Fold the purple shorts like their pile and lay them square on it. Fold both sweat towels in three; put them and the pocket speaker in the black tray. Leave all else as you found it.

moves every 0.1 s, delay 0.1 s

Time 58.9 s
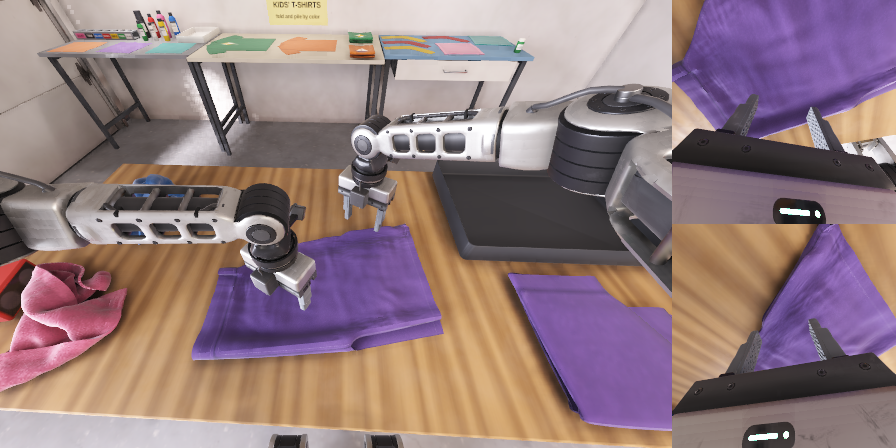C548 R513611355500600499587500451066e565532311 L476611308500600500588500452069e405549298 E500548

R485503494500485500500 L521503489500486500505
R486504495500486500500 L520503490500486500500
R487503495500487500504 L518503491500486500500
R487503495500488500500 L518503491500487500500
R488503495500488500500 L518503491500488499503
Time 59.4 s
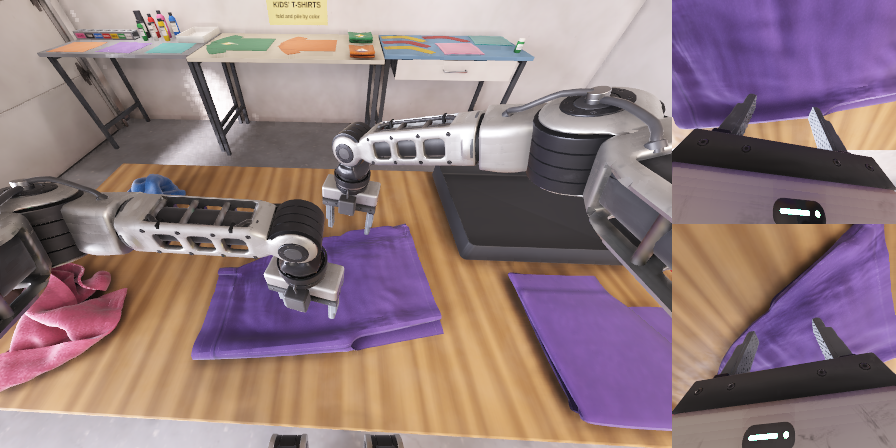C548 R505613352500600500597500476075e559533311 L487612302500600500597500476074e415554302 E500548

R488503496500489500500 L516503492500489499500
R489502496500489500503 L514502492500489500500
R490502497500490500500 L514502493500490500500
R491502497500491500500 L513502493500491500503
R492502497500492500500 L511502494500492500500e512502502
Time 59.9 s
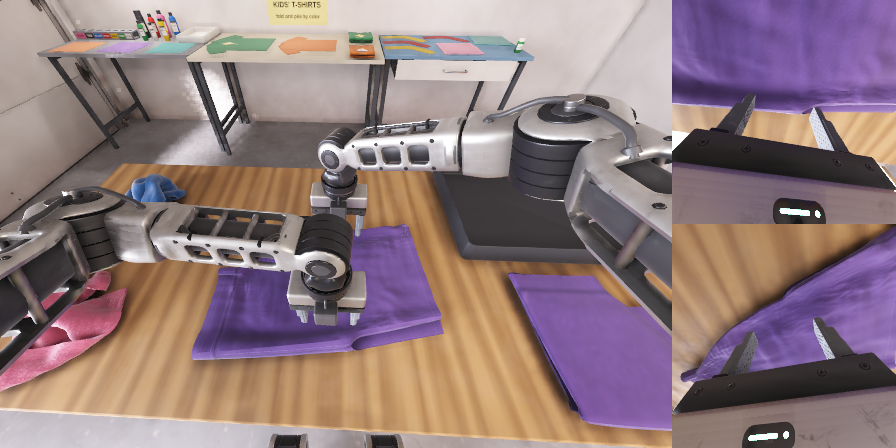C548 R499614349500600500600500497078e555535311 L495614298500600500600500497077e423558303 E500548

R493501497500493500500 L510501495500493500500
R496501498 L506501497
hold
L500500500
R500500500
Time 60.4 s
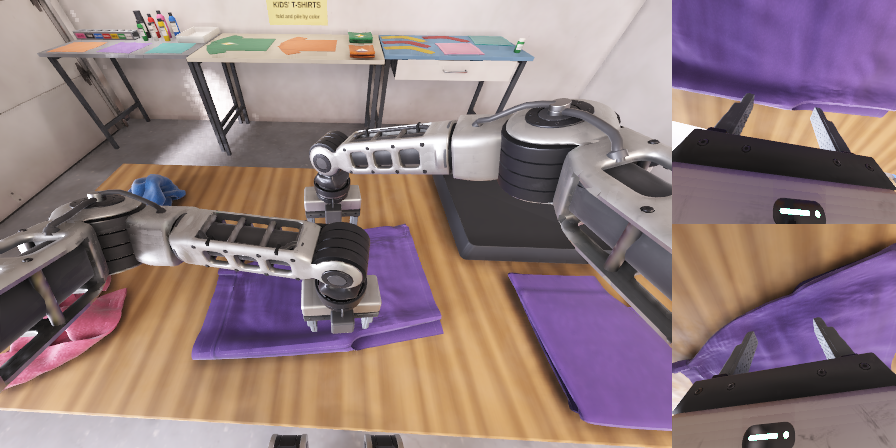C548 R496615348500600500600500506078e553535311 L499615296500600500600500507080e428559303 E500548

hold
R500502500 L500502500
R500505501 L500505500
R500506501 L500506500
R500506500 L500506500
R500506500 L500506500
R500506500 L500506500
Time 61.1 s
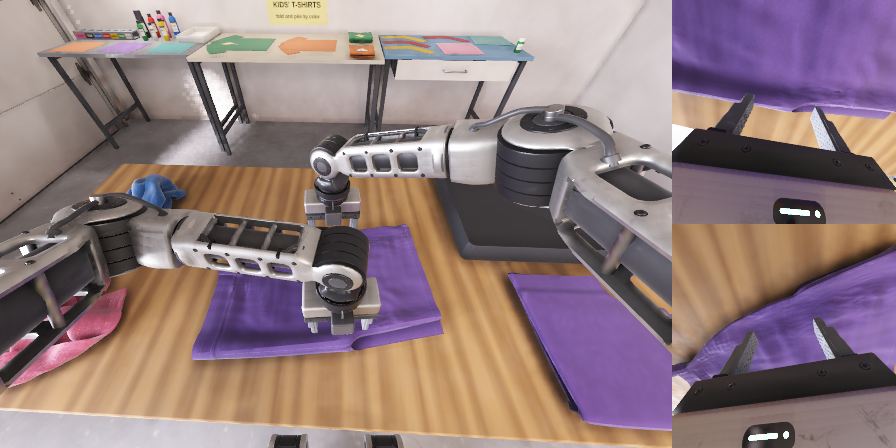C548 R496617348500600500600500506078e552537311 L500617296500600500600500506080e428560303 E500548

R500505501 L500506500
R500506501 L500506500
R500506501 L500506500
R500506500500499500500 L500505500
R500505500 L500505500
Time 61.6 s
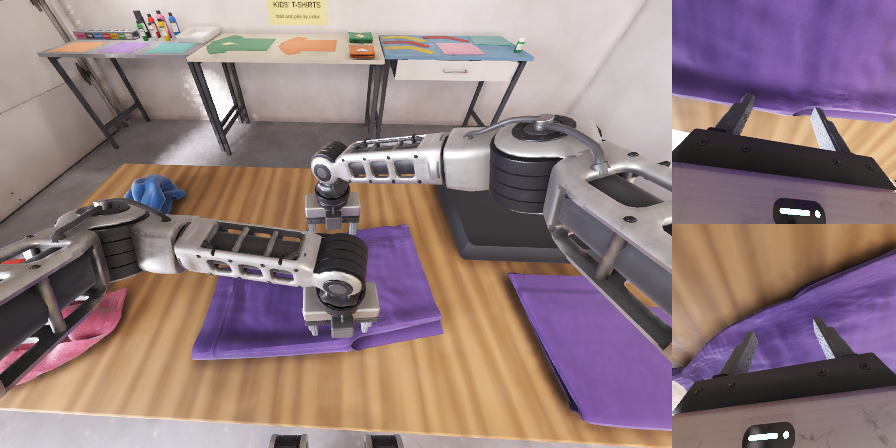C548 R496620349500600500600500506078e551539311 L500620296500600500600500506080e428562302 E500548

R499505501e498500499 L500506500
R499506501e497499499 L500506500
R500506501e498502499 L500506500
R500506500 L500506500
R500506500 L500506500
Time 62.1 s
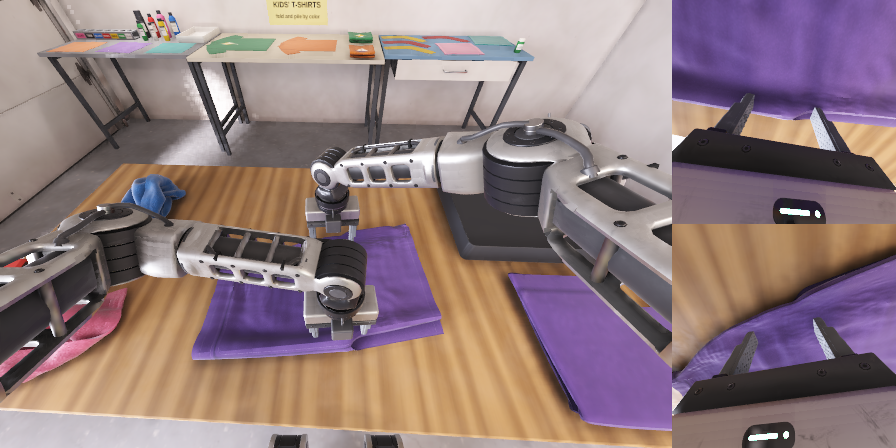C548 R496623349500600500600500507078e550540311 L500623296500600500600500506080e428563301 E500548

R500505500 L500505500
R500505501 L500504500
R500504500 L500504500
R500504500 L500505500
R500505500 L500505500
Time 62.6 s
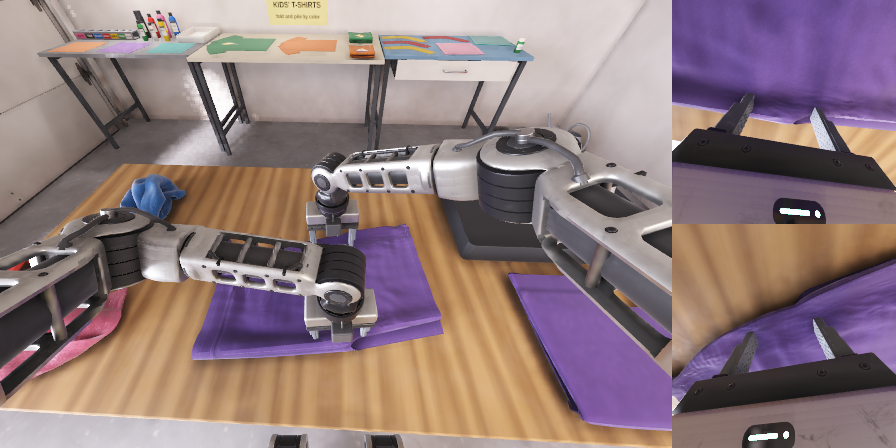C548 R496626349500600500600500507078e549542310 L499626296500600500600500506080e428564301 E500548

R500505500 L500505500
R500505500 L500505500
R500505500 L500505500
R500505500 L500505500
R500505500 L500505500
